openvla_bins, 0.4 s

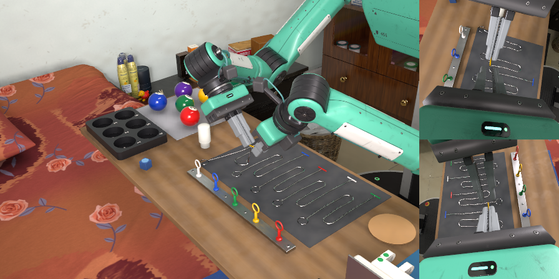R 86 2 1102, 48 87 -9, -77 37 -53, 2. L 114 20 1074, -34 47 82, 76 -38 53, 14. Camera 672, -6 -86 -51

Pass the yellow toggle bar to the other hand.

131 129 125 128 128 128 0 128 128 128 128 128 128 32
